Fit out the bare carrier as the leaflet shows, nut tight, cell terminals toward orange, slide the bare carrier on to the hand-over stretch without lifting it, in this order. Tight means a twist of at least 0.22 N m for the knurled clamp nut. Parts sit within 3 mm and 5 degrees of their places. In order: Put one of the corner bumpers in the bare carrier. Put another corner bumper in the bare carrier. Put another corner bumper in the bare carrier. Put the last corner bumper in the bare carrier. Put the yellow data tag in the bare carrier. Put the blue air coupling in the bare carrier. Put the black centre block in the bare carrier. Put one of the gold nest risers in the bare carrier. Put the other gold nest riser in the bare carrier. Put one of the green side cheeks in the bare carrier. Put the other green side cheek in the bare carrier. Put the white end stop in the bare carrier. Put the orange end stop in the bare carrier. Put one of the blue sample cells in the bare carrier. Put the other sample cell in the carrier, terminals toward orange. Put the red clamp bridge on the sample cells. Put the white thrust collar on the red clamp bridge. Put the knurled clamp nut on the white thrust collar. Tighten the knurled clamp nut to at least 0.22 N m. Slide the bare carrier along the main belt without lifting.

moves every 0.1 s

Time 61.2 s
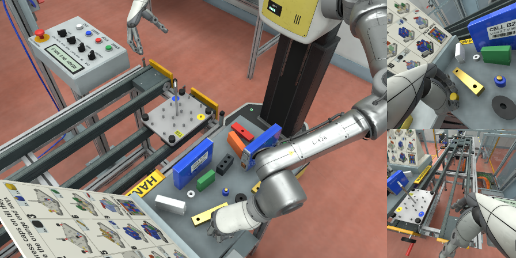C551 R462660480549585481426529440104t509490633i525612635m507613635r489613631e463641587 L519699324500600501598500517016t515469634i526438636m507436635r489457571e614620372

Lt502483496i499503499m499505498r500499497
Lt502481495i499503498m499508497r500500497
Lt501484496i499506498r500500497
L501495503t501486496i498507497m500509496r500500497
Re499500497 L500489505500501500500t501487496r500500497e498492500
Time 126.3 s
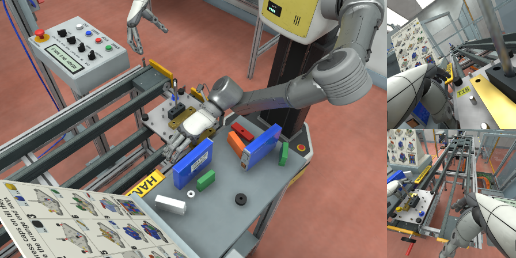C551 R462660480549585481426529440104t509490633i525612635m507613635r489613631e463643586 L487700391467592479559538571104t508515630i525381631m507381632r489381628e584616381

L501499499
hold
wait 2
L501501500
L501502500
L500502498
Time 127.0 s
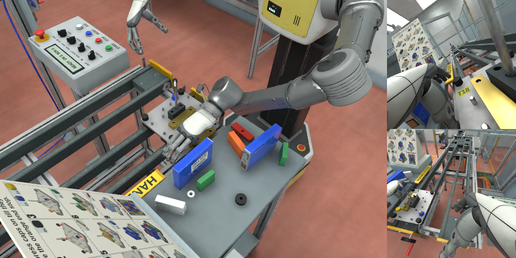C551 R462660480549585481426529440104t509490633i525612635m507613635r489613631e463643586 L487700391467592478559538571104t508516630i525381631m507381632r489381628e584616381

L498502495t500501500
L494502490499500501500
L492502486
L490502483t500497501e496502501
L488502481
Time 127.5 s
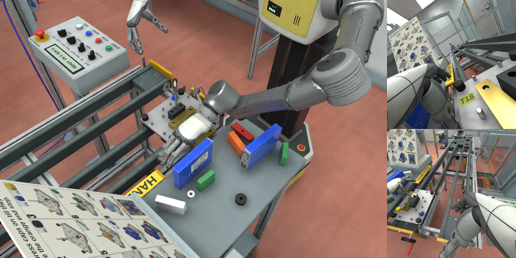C551 R462660480549585481426529440104t509490633i525612635m507613635r489613631e463642586 L484700386467592479560537571104t508519629i525381631m507381632r489381628e583616382

L486501480
L486499481
L486497483e492502503
L486497484
L487498486
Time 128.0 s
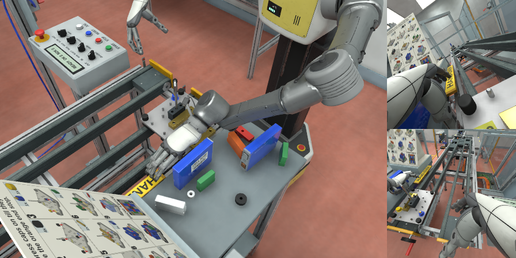C551 R462660480549585481426529440104t509490633i525612635m507613635r489613631e463642586 L475701376467592478559539571104t508516630i525381631m507381632r489381628e580618383

L489499488
L493499491
L496498494
hold
hold
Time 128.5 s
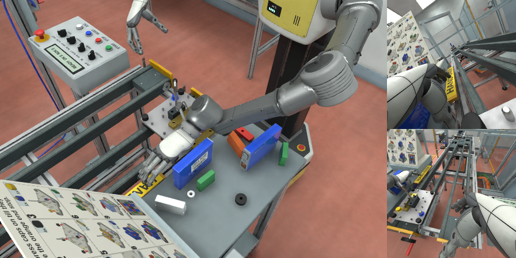C551 R462660480549585481426529440104t509490633i525612635m507613635r489613631e463642586 L471701372466592478559539571104t508516630i525381631m507381632r489381628e578619384

hold
L503498502
L505496504
L509493508501500500500e502492499
L513492512502500499500
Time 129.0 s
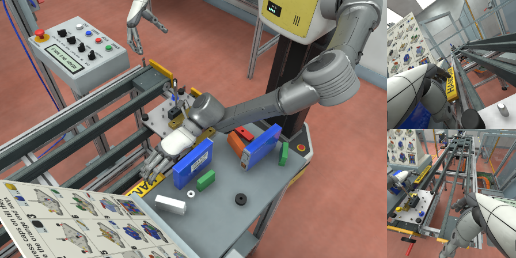C551 R462660480549585481426530440104t509490633i525612635m507613635r489613631e463643586 L473699374466592478559539571104t508516630i525381631m507381632r489381628e579618384

L520493521502499499500
L527496529503499499500e510494495
L533499534503499499500e510493495
L536500537503499499500e510495495
L537501538e507499497
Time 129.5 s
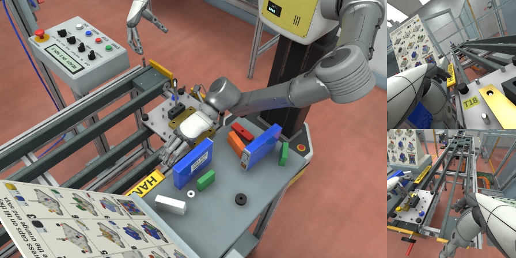C551 R462660480549585481426530440104t509490633i525612635m507613635r489613631e463642586 L487697389467593482558535573104t508516630i525381631m507381632r489381628e585613381

L537502537502499499500e506500497
L535502535e504503498
L531502533501500499500e502504498
L525504526e500506499
L517506518e497507501
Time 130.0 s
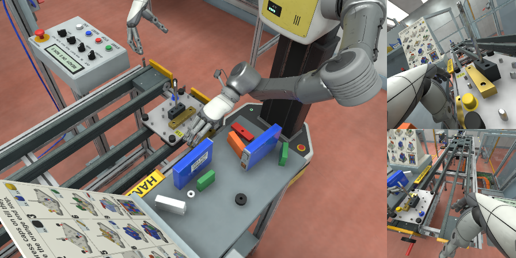C551 R462660480549585481426529440104t509490633i525612635m507613635r489613631e463643586 L504698407468593483558533574104t508516630i525381631m507381632r489381628e588615379

L510509510
L506511505
L503511502
L502510500
L500506499
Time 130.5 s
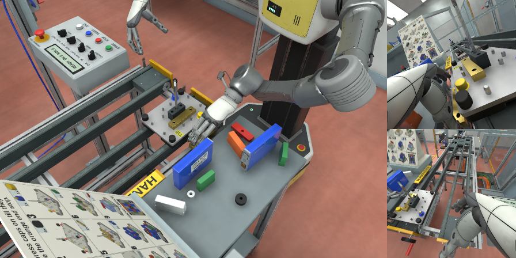C551 R462660480549585481426529440104t509490633i525612635m507613635r489613631e463642586 L507704410469593483558533574104t508516630i525381631m507381632r489381628e587620380

L498502498
L497500497
L496499495
L493499494t500499500e496497501
L491499493e495496502
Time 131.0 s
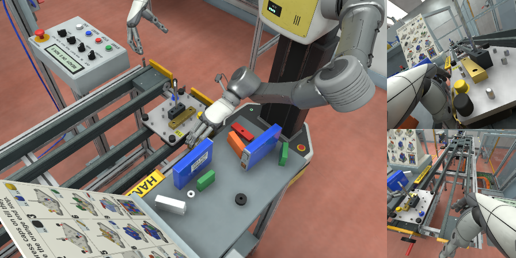C551 R462660480549585481426529440104t509490633i525612635m507613635r489613631e463643586 L504705408469594484558532574104t508517629i525381631m507381632r489381628e586620380

L490499491t500498500
L489499490
L491499490
L494499492
L497498494t500499501
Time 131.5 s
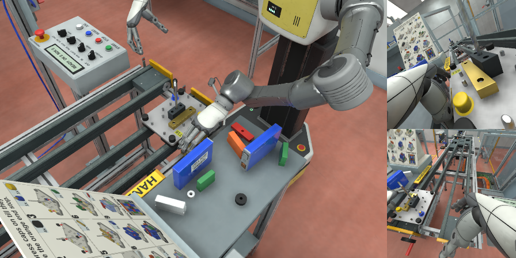C551 R462660480549585481426529440104t509490633i525612635m507613635r489613631e463643586 L498705403469594484558532574104t508516629i525381631m507381632r489381628e585619380

hold
L501499500
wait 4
L501500500
hold
hold
L499499499
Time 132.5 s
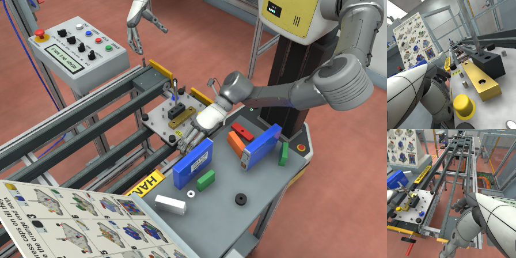C551 R462660480549585481426529440104t509490633i525612635m507613635r489613631e463643586 L498705402469594484558532574104t508516630i525381631m507381632r489381628e585619380

L497499498
L495499496t500498500e495498501
L494499494
L492499492
L491499490
